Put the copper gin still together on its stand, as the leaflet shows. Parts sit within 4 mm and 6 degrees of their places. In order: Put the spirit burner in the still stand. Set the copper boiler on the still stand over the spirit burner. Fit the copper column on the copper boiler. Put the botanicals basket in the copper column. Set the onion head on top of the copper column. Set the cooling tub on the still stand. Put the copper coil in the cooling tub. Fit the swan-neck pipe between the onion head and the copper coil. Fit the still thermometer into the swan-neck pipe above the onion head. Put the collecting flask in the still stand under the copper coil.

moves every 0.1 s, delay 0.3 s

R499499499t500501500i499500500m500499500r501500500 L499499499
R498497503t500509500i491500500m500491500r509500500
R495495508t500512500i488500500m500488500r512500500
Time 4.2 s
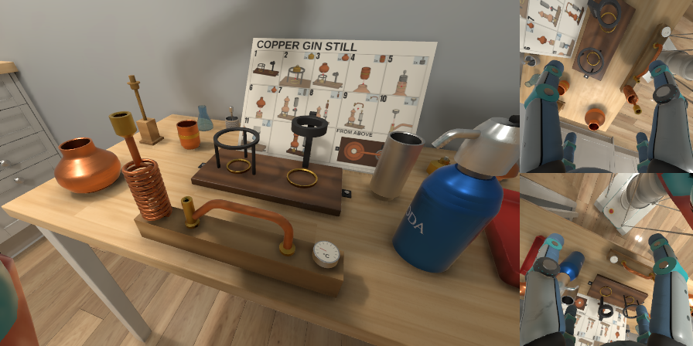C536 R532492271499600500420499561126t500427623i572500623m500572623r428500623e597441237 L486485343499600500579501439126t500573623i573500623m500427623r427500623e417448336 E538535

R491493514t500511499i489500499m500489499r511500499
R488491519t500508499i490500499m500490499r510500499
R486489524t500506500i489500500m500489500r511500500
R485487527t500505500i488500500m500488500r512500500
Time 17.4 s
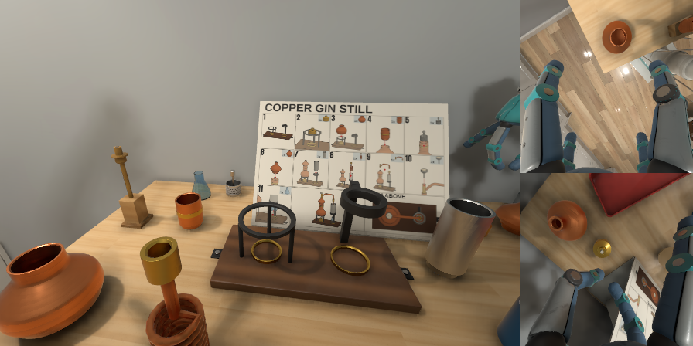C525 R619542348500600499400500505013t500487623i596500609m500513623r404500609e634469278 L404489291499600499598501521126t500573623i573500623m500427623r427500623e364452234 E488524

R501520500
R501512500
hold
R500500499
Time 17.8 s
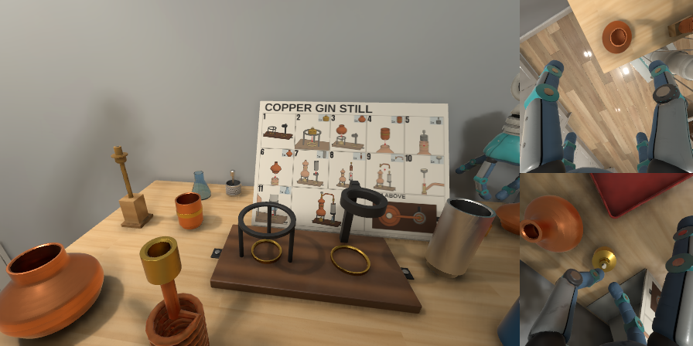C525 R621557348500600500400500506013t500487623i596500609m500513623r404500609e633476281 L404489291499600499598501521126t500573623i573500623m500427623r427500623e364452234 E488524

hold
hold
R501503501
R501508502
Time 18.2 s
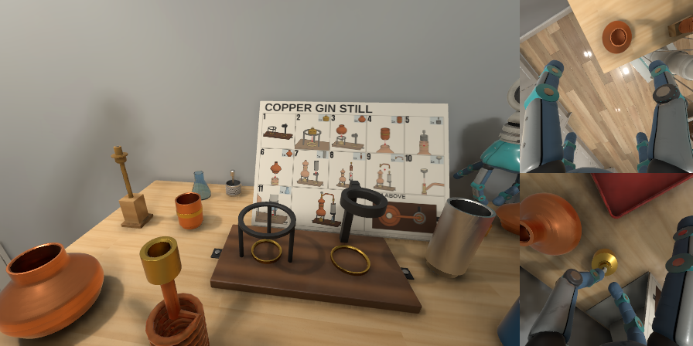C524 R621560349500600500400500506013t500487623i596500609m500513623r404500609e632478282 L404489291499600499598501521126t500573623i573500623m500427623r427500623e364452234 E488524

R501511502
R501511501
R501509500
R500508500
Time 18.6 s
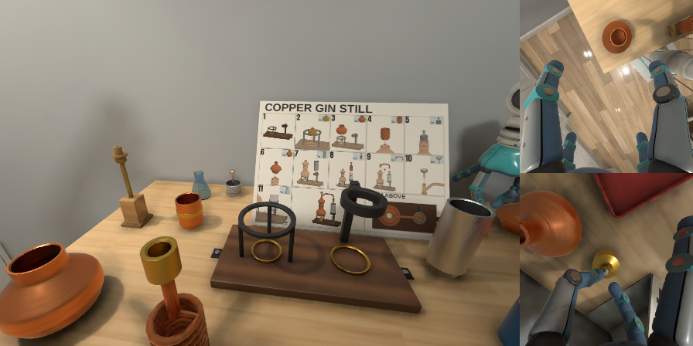C525 R621562349500600500400500506013t500487623i596500609m500513623r404500609e631480282 L404489291499600499598501521126t500573623i573500623m500427623r427500623e364452234 E488524

R500506500
R500504499
R500501499
hold
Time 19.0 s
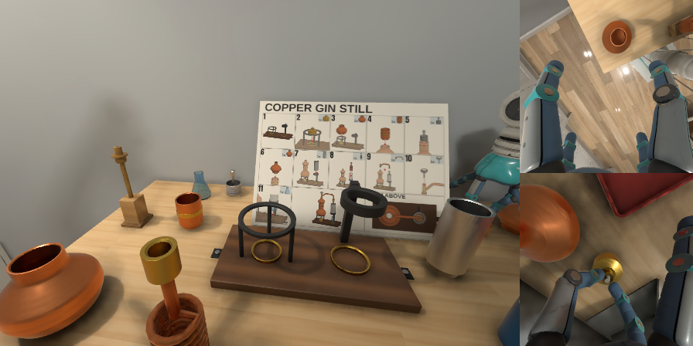C524 R621567350500600500400500506013t500487623i596500609m500513623r404500609e630483284 L404489291499600499598501521126t500573623i573500623m500427623r427500623e364452234 E488524

R500499500
hold
Rt500505500m500497501
Rm500496500
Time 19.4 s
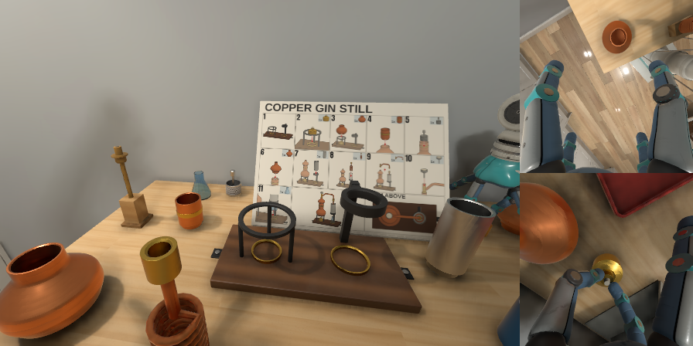C524 R621568350500600500400500506012t500487623i596500609m500513623r404500609e630483284 L404489291499600499598501521126t500573623i573500623m500427623r427500623e364452234 E488524

Rt500506500m500495500
Rt500506500m500494500
Rt500502499m500497499
Rt500509494i498500502m500485491r502500502
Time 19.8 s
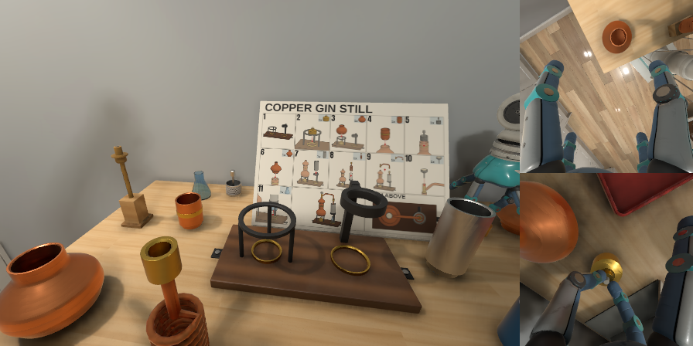C524 R621568350500600500400500506006t500491624i596500609m500511624r404500609e630483284 L404489291499600499598501521126t500573623i573500623m500427623r427500623e364452234 E488524

Rt500517488i495500504m500475481r504500504
Rt500522483i495500504m500469474r505500504
Ri495500504m500469475r505500504
Rt500521484i495500504r505500504
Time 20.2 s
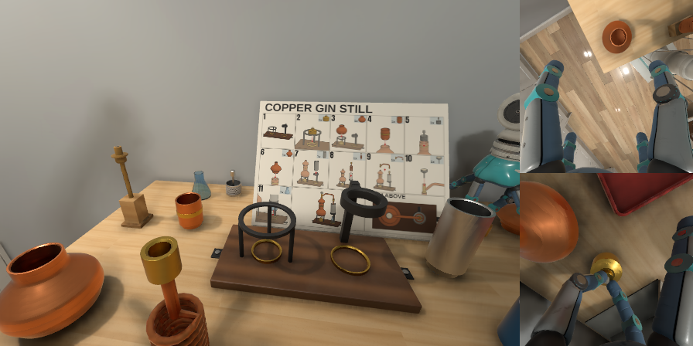C524 R621568350500600500400500506004t500492624i595500610m500510624r405500609e630483284 L404489291499600499598501521126t500573623i573500623m500427623r427500623e364452234 E488524

Ri495500504r505500504
Ri494500504r506500504
hold
hold
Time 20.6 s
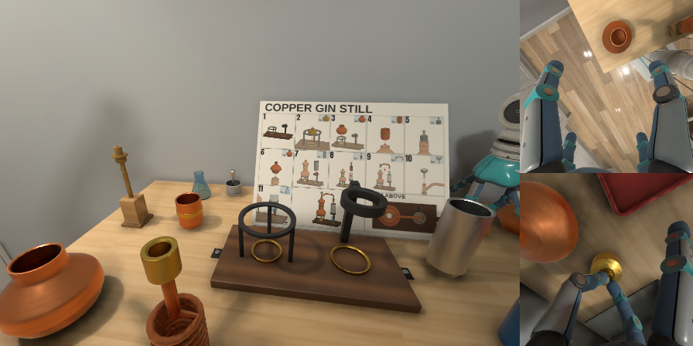C524 R621568350499600500400499506004t500492623i589500615m500510624r410500614e630483284 L404489291499600499598501521126t500573623i573500623m500427623r427500623e364452234 E488524

Ri496500502r504500502
R501499499i496500502r505500503
hold
R501498499i496500502r504500502
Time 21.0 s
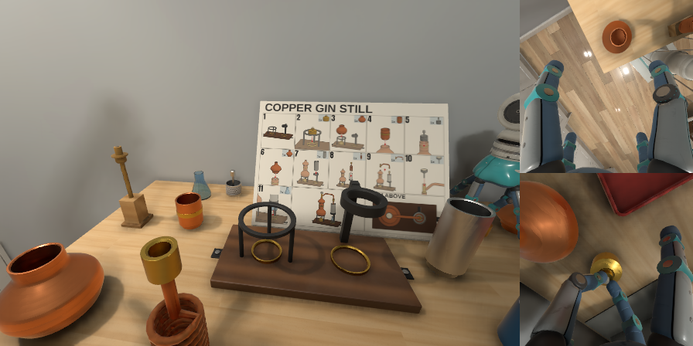C524 R621568350499600500400499506004t500492623i584500618m500510624r416500618e630483284 L404489291499600499598501521126t500573623i573500623m500427623r427500623e364452234 E488524

hold
R500497500i496500502
Rr502500501
R500496500
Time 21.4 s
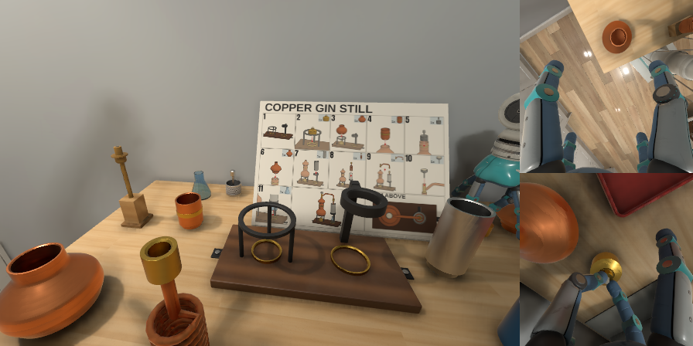C525 R621568350500600500400500506004t500493623i579500620m500510624r421500621e630483284 L404489291499600499598501521126t500573623i573500623m500427623r427500623e364452234 E488524

R500495499
R500494499
R500492499
R499488499
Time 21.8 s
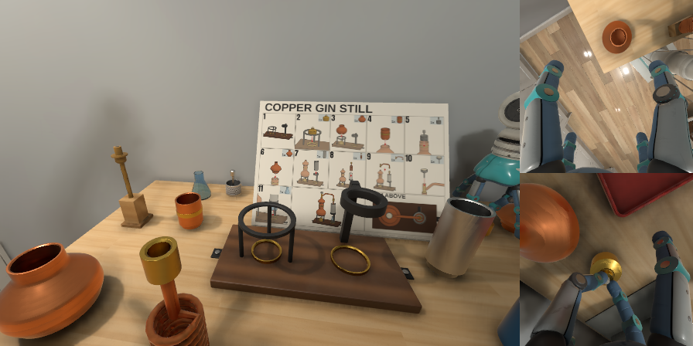C525 R621567350500600500400500506004t500493623i576500622m500510624r423500622e630483284 L404489291499600499598501521126t500573623i573500623m500427623r427500623e364452234 E488524

R499477499
R499466499
R498456499
R497452499
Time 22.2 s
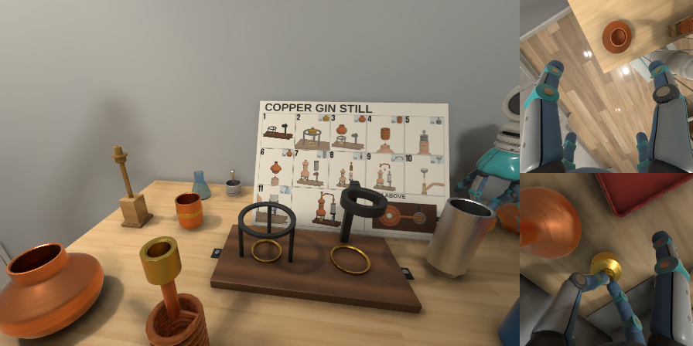C525 R621563349500600500400500506004t500493623i576500622m500510624r424500622e631481283 L404489291499600499598501521126t500573623i573500623m500427623r427500623e364452234 E488524

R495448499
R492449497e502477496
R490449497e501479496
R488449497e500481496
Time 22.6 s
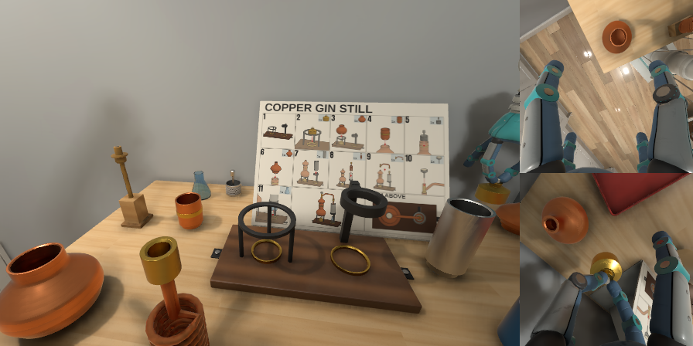C525 R620544350500600500400500506004t500493623i576500622m500510624r424500622e633473280 L404489291499600499598501521126t500573623i573500623m500427623r427500623e364452234 E488524

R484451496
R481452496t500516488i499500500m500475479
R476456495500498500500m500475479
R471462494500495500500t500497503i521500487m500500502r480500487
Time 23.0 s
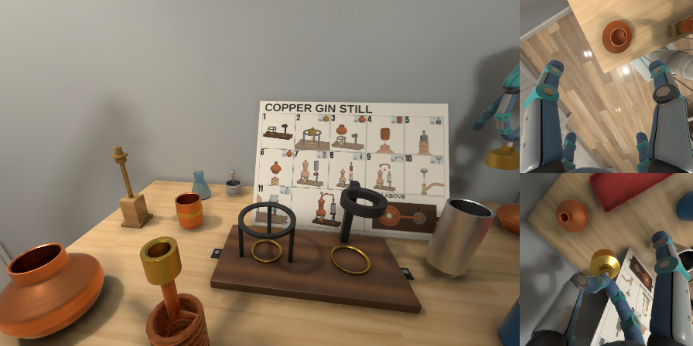C524 R615522349500600501400500506000t500497620i576500622m500505621r424500622e634464278 L404489291499600499598501521126t500573623i573500623m500427623r427500623e364452234 E488524

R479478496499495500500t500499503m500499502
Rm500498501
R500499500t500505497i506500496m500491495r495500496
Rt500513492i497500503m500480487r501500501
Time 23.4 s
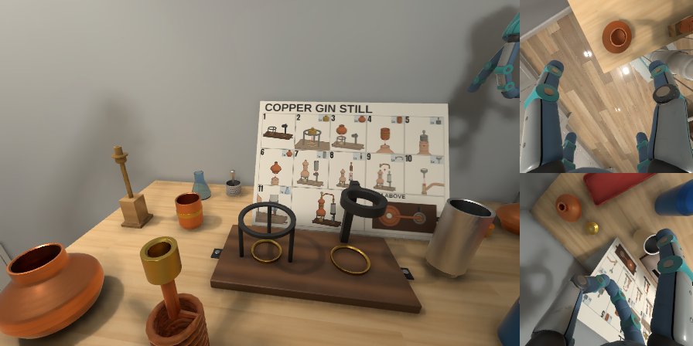C524 R604504347500600501400500501000t500496622i585500617m500506623r414500617e633458279 L404489291499600499598501521126t500573623i573500623m500427623r427500623e364452234 E488524

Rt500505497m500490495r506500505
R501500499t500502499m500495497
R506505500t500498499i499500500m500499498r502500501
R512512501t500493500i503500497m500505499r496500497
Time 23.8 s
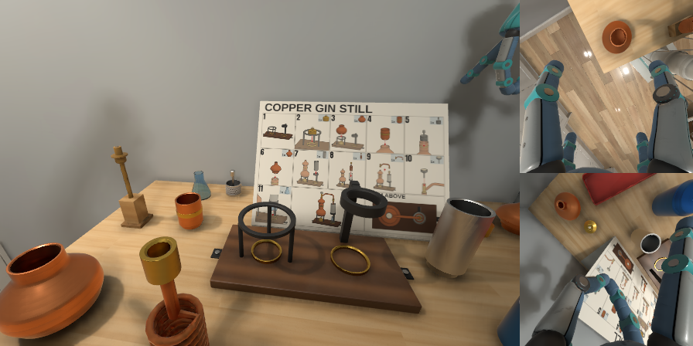C524 R604504347500600500400500500000t500496622i594500611m500505623r406500611e632458279 L404489291499600499598501521126t500573623i573500623m500427623r427500623e364452234 E488524

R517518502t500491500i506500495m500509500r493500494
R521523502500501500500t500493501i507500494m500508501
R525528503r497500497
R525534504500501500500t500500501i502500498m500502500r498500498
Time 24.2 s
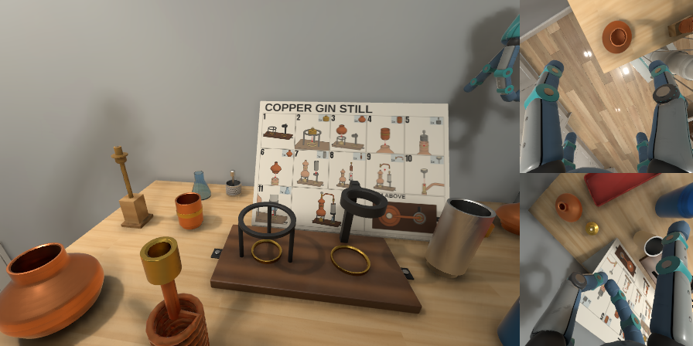C524 R607508347500600500400500500002t500491622i590500613m500507622r409500613e632459279 L404489291499600499598501521126t500573623i573500623m500427623r427500623e364452234 E488524

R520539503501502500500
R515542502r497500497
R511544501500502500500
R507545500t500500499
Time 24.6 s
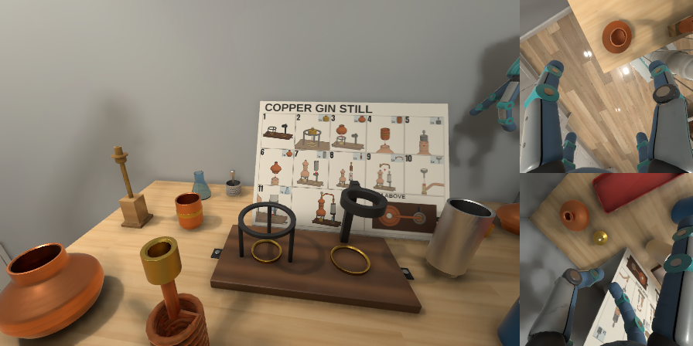C524 R617522349500600499400500502013t500487624i596500609m500513623r406500611e634463278 L404489291499600499598501521126t500573623i573500623m500427623r427500623e364452234 E488524

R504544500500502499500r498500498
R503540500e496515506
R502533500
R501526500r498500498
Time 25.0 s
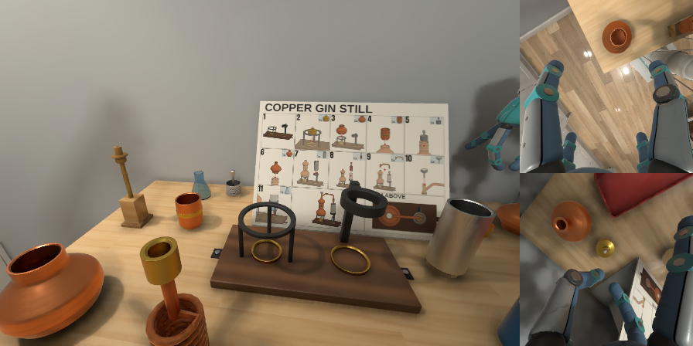C525 R621542349500600499400500505013t500487623i596500609m500513623r406500611e634471279 L404489291499600499598501521126t500573623i573500623m500427623r427500623e364452234 E488524

R501519499
R500512499r498500498
R500505499r498500498
hold
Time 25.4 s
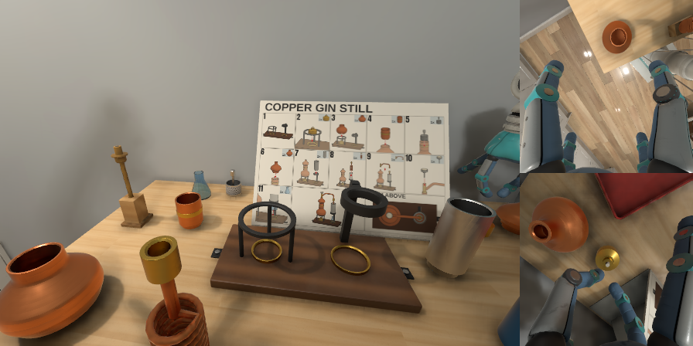C525 R622557350500600499400500506013t500487623i596500609m500513623r407500612e632477282 L404489291499600499598501521126t500573623i573500623m500427623r427500623e364452234 E488524

Rr498500498
Rr498500498
hold
hold
R500498500
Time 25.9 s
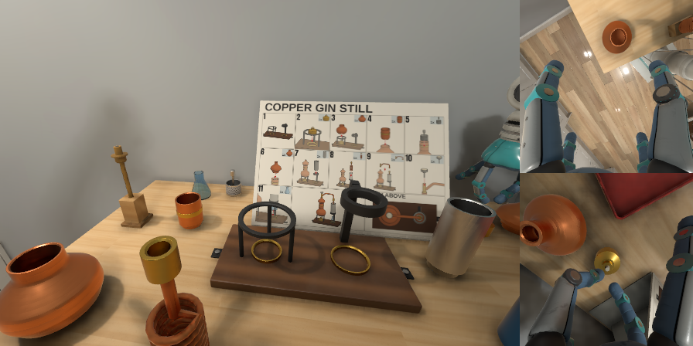C525 R622559350500600499400500506013t500487623i596500609m500513623r409500613e632479282 L404489291499600499598501521126t500573623i573500623m500427623r427500623e364452234 E488524

Rr496500497
R500498500
hold
Rr497500497
Rr497500497
R500502499r497500497
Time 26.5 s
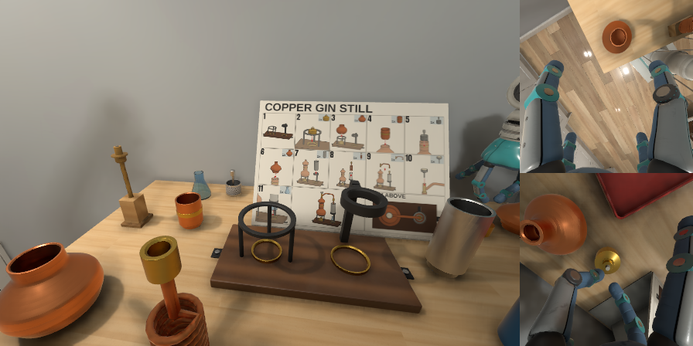C525 R622559350500600500400500506013t500487623i596500609m500513623r408500612e632479282 L404489291499600499598501521126t500573623i573500623m500427623r427500623e364452234 E488524

R500508498
R500512498
R500512499
R501511499
R501510499
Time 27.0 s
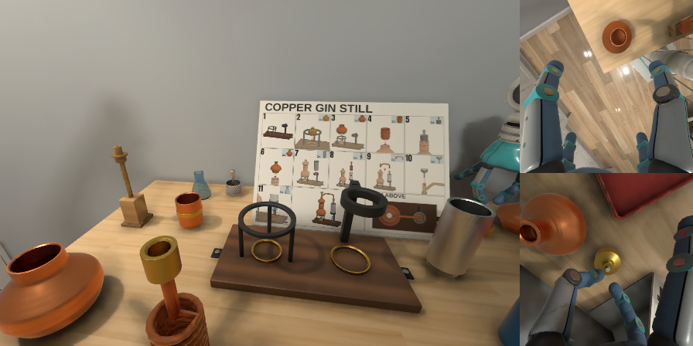C524 R622561350500600500400500506013t500487623i596500609m500513623r407500611e631480282 L404489291499600499598501521126t500573623i573500623m500427623r427500623e364452234 E488524

R500508499
R500505499
R500502499
hold
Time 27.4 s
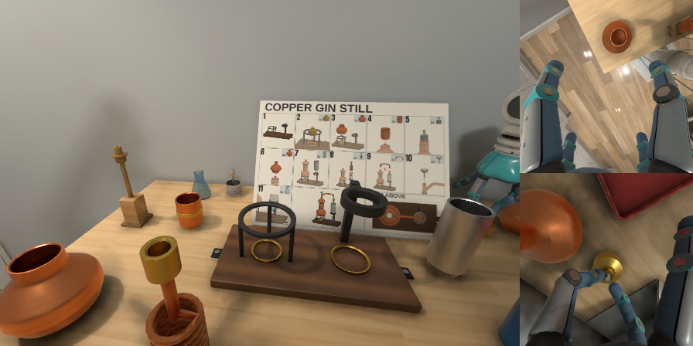C524 R622566349500600499400500506013t500487623i596500609m500513623r407500611e630483283 L404489291499600499598501521126t500573623i573500623m500427623r427500623e364452234 E488524

hold
Rt500504500m500496500r497500497
hold
Rt500504500
Rt500504500m500495500
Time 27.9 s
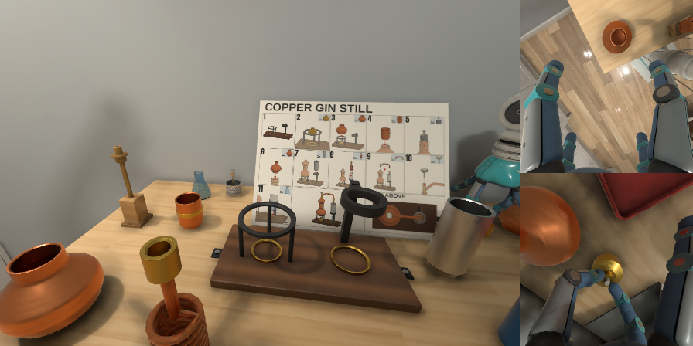C524 R622568349500600500400500506013t500487623i596500609m500513623r407500611e630484283 L404489291499600499598501521126t500573623i573500623m500427623r427500623e364452234 E488524

Rt500504500
Rt500499500m500495500
Rt500506496m500491495r497500497
Rt500515490i495500504m500480486r499500499
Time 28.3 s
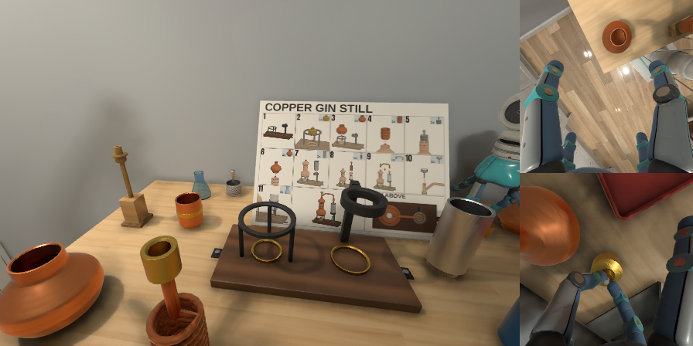C524 R622568349500600500400500506006t500491623i596500609m500511623r407500612e630484283 L404489291499600499598501521126t500573623i573500623m500427623r427500623e364452234 E488524

Rt500522485m500472477r502500502
Rt500522484i495500504m500470475r504500503
Ri495500504r504500503
Ri495500504r504500503
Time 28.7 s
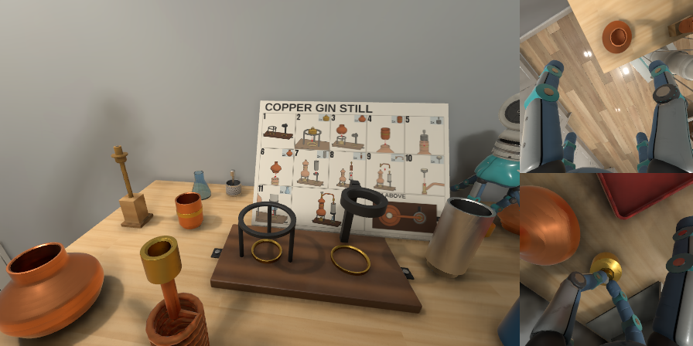C524 R622568349500600500400500506004t500492623i594500610m500509623r408500612e630484283 L404489291499600499598501521126t500573623i573500623m500427623r427500623e364452234 E488524

Ri494500504r505500503
Ri494500504r504500502
Ri494500504
Ri494500503r504500502
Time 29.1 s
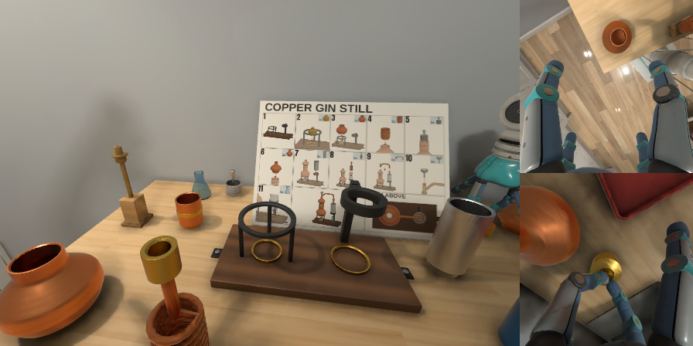C524 R622568349500600500400500506004t500492623i588500615m500509623r413500616e630484283 L404489291499600499598501521126t500573623i573500623m500427623r427500623e364452234 E488524

Ri495500503r506500503
hold
R501499500i496500502r505500502
R501498500i498500501r504500502
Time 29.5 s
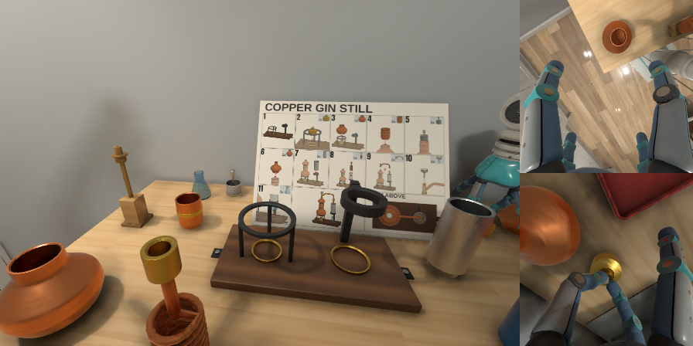C524 R622568349500600500400500506004t500492623i581500620m500509623r418500619e630484283 L404489291499600499598501521126t500573623i573500623m500427623r427500623e364452234 E488524

hold
R500497499
hold
R500496500
